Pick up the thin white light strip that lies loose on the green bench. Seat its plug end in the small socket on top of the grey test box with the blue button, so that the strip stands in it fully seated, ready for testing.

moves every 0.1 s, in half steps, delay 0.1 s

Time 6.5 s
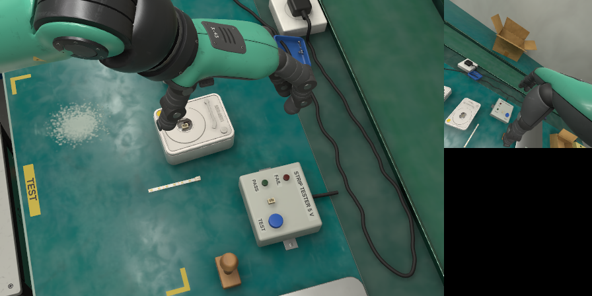C563 R506652338500600500596500527119t521486652i530630654m506630655

hold
Ri499500500m500498500
Ri497500500m500476498
Ri494500500m501446482
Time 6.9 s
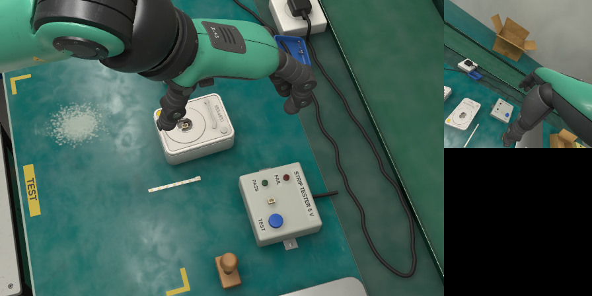C563 R506652338500600500596500527119t521486652i529630654m506629654

Ri493500499m502433454
Rm502451448
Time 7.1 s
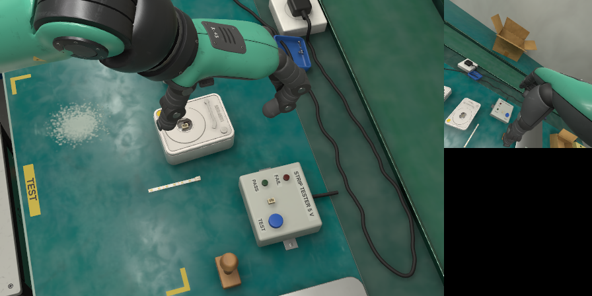C563 R506652338500600500596500527103t521486652i526629653m506590645

Rm502478462
hold
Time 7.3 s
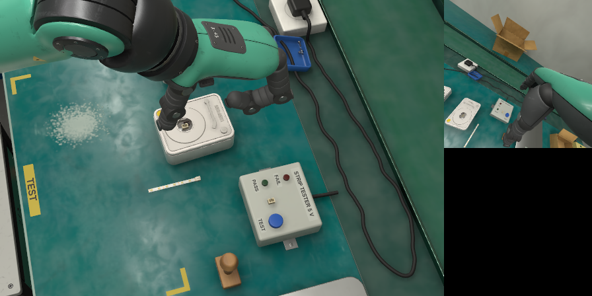C563 R506652338500600500596500526085t521486652i522626654m508557607

Rm501498492
Ri499499500m500499494
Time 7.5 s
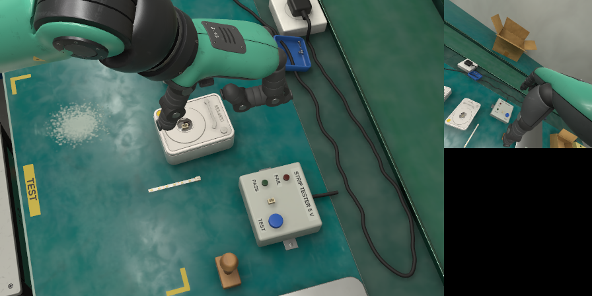C563 R506652338500600500596500526084t521486652i522625654m508555598

R492510500502506498500t500506501i499494500
R479524502504512499500t500511501i500489500m500500498
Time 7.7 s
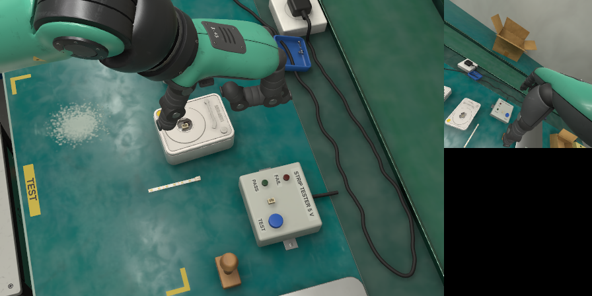C563 R506653338500600501597499525080t521487652i521621655m508554593

R467538502507520497500t500513501i500491499
R461544502509530496500t500513500
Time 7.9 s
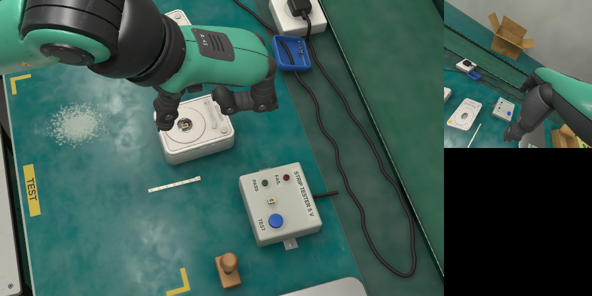C563 R503655338501600502598499520070t522494653i521615656m509554593

R461546502511534494500t500512500i500494499
R465544503511534494500t500512500i500490496
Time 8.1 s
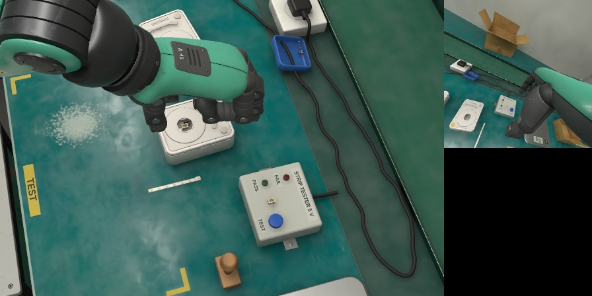C563 R498662339504600507600495505058t522504653i522611655m509554593

R467542502511534494500t500511495i501488490
R467540502511536496500t501512488i502487483
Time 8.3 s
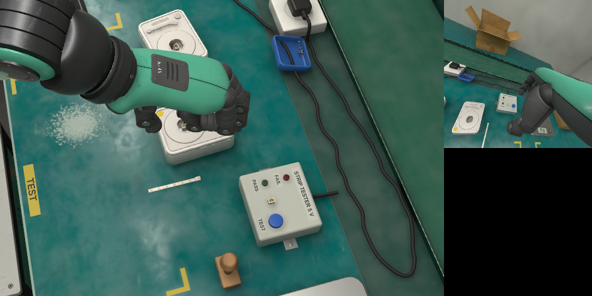C563 R495665339507599510600494495049t522509653i522604653m509554593

R471538502511536496500t502510485i503489485
R473536503511534494500t502506488i503490491
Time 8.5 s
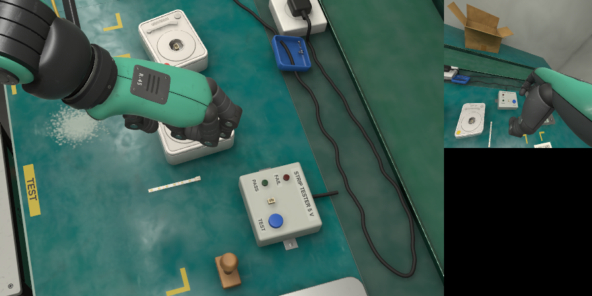C563 R491671339511598514597492477034t523520643i524593638m509554593

R475534503511534494500t501508491i502490497
R475534503509534496500t500512494i501490499
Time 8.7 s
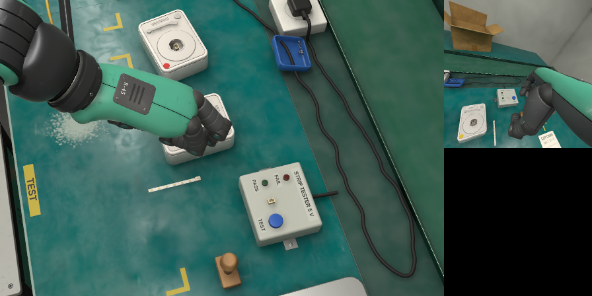C563 R489674340515597517593492464028t524523637i525587636m509554593

R477536504509534496500i501488500
R477536502511534494500i500495500
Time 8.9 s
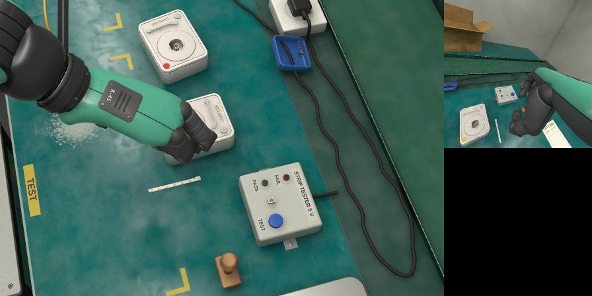C563 R487677340518597518589492455019t524529634i526582635m509554593

R479536502511534494500t501504500i501495500
R479536504511534494500t500507500i500497500
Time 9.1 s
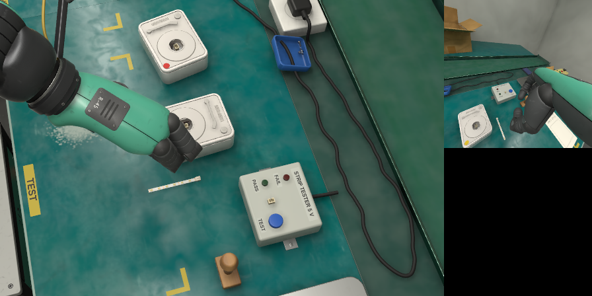C563 R485681340523595520582492443012t524533633i526578636m509554593

R481536504511536494500t500508500
R481536502511536496500t500501499i500495498m500500499
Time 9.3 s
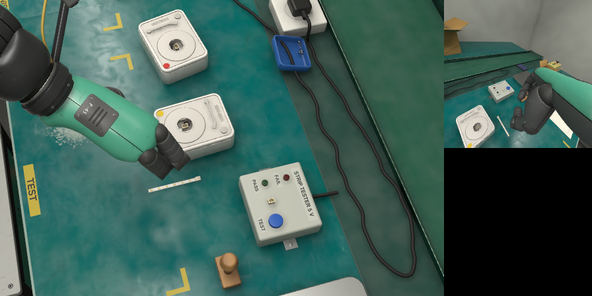C563 R482685341527594521574493433008t524537633i526576636m509554593

R483538503511534496500t500499500i500499500m499500500
R485540505511534494500t500502500m499500500
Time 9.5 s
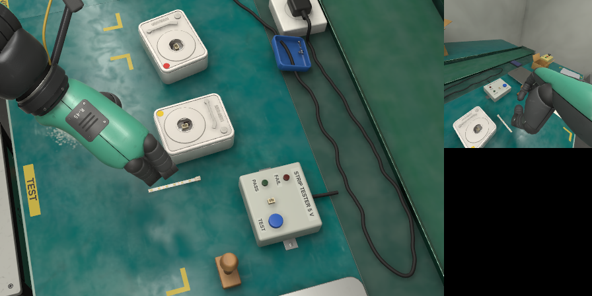C563 R481689341532593521564495423005t524539633i527573635m509554593

R487542505509536494500m500500501
R487544504509536496500t501504498i501497498m501500499
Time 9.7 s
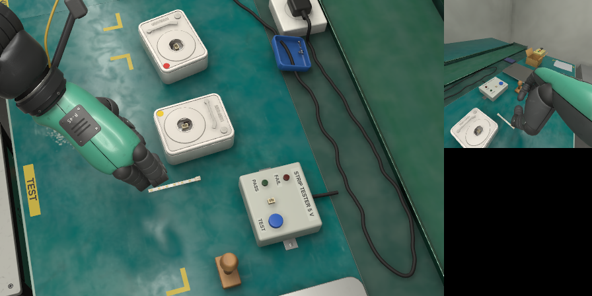C563 R479693342537591520553497415004t524539633i527574635m508554593

R489546504511534496500t500502500i500501500m501500500
R491552506511534494500
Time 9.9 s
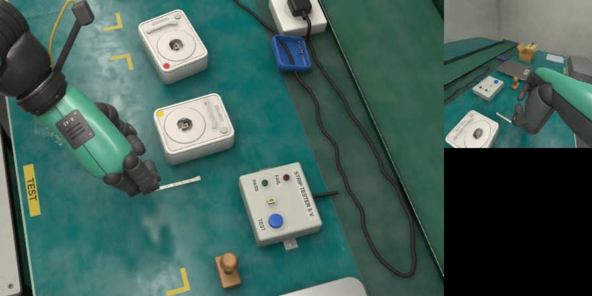C563 R478698342541589518541500409001t524542632i527573635m509554592

R495552505509530496500
R499548506509524498500
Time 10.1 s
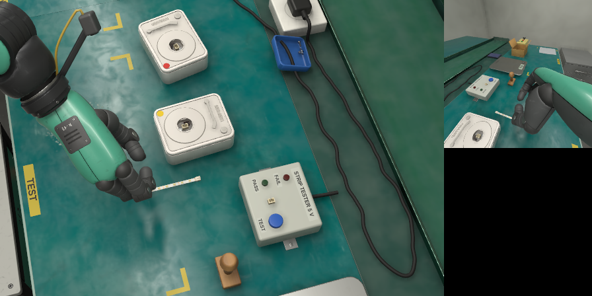C563 R477705342546588516527504404002t524542633i527575635m509554593

R503546505507516497500
R505546505
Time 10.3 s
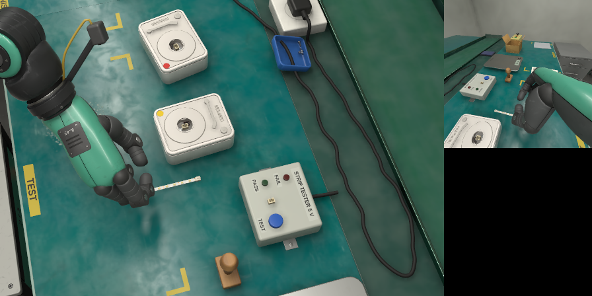C563 R478709343547587515521506402002t524542633i527575635m509554593

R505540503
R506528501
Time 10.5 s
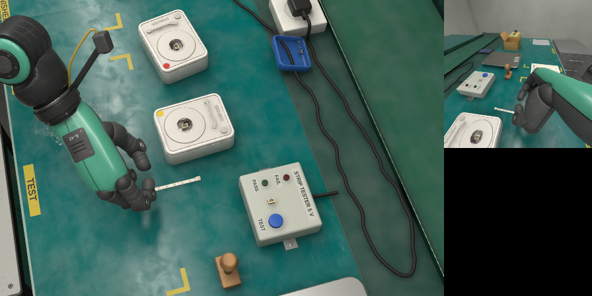C563 R478714343548587515520506402002t524542633i527575635m509554593

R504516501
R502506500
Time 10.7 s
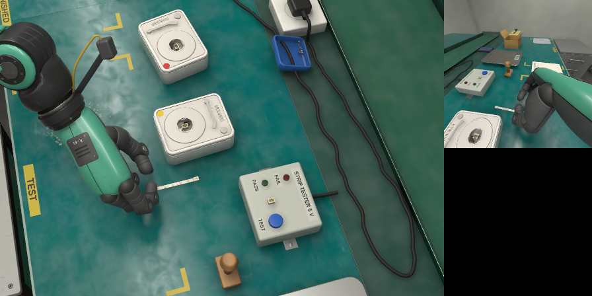C563 R479717343548587515520506402002t524542633i527575635m509554593

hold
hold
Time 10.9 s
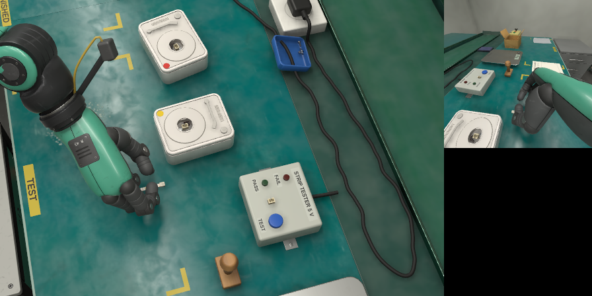C563 R479717343548586515520506402002t524542633i527575635m509554593

hold
R484500499
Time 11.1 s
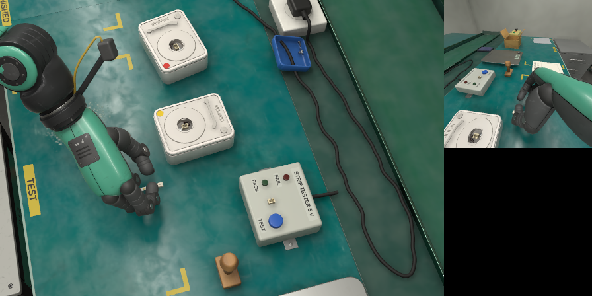C563 R479717343548587515520506402002t524542633i527575635m509554593

R466502495500502500500
R455502493
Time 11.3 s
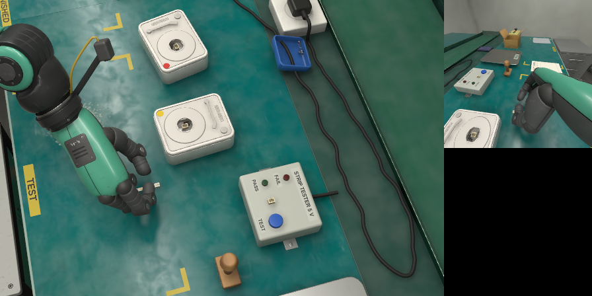C563 R475717343548587515519506402002t524542633i527575635m509554593

R449504492
R454504495
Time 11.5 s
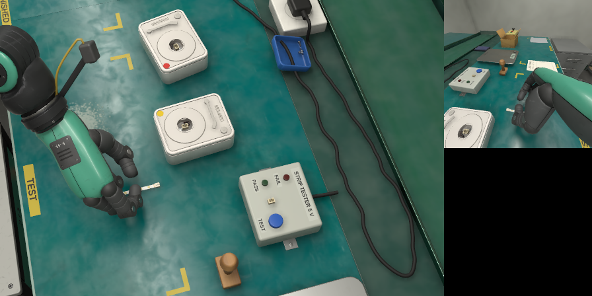C563 R471718342548586515519506402002t524542633i527575635m509554593

R466504497
R482502496
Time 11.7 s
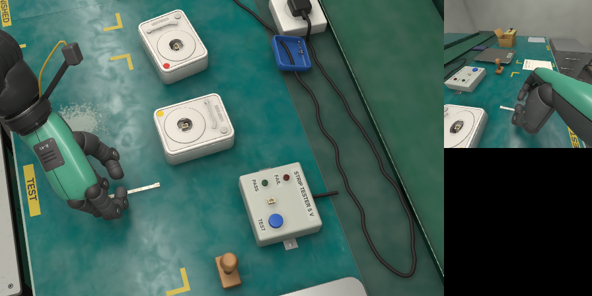C563 R467718342548586515519506402002t524542633i527575635m509554593

hold
hold
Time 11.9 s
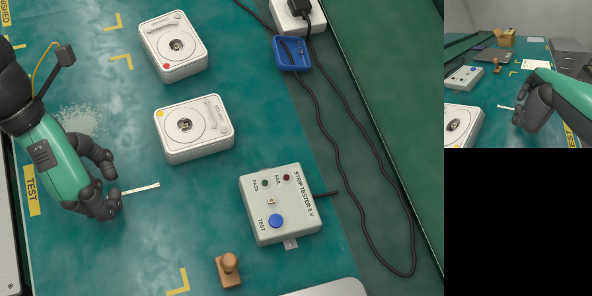C563 R465718342548586515519506402002t524542633i527575635m509554593

hold
hold
R502510502
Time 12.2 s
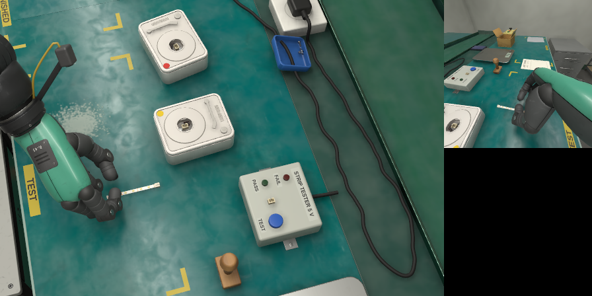C563 R465718342548586515519506402002t524542633i527575635m509554593

R504520503
R506526501
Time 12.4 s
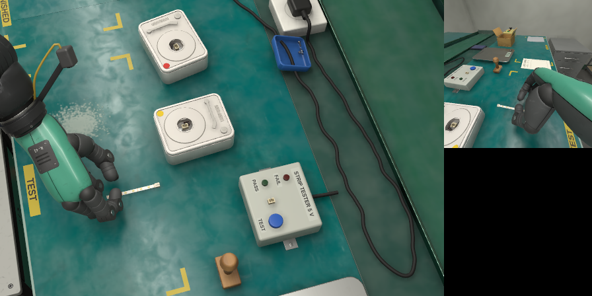C563 R465720342548587515519506402002t524542633i527575635m509554593

R504528501
R502526500
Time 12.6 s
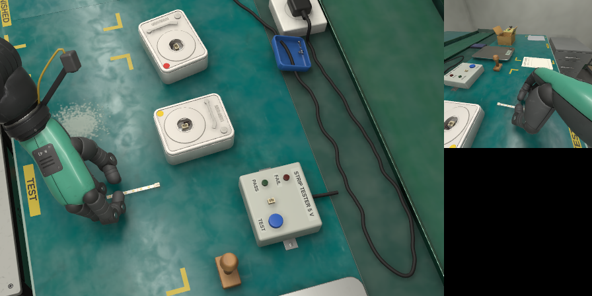C563 R466723342548587515519506402002t524542633i527575635m509554593

R502520502
R500516500
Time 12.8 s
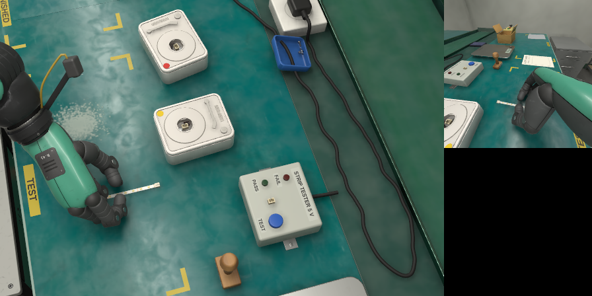C563 R466726342548587515519506402002t524542633i527575635m509554593

R500512500
hold
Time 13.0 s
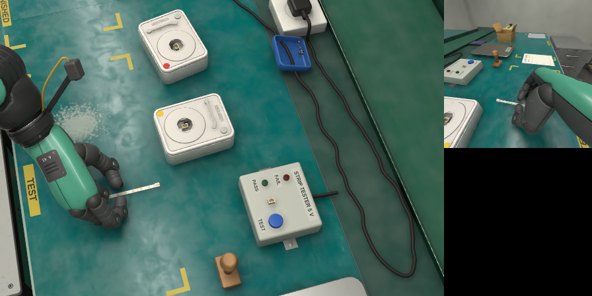C563 R466727342548587515519506402002t524542633i527575635m509554593

hold
Rt500502500i500498500
Rt500504500i500495500
